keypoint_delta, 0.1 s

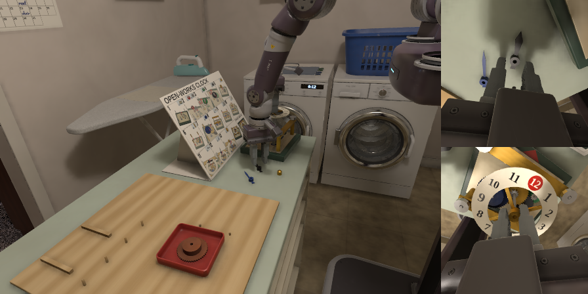R 172 321 946, 0 100 0, -17 0 99, 17. L 101 439 777, -1 100 0, 97 1 24, 27. Base. Camera 478, -3 44 90, 100 6 0

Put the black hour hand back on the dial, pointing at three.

R500503500497500517503500485 L500504500 B500500500
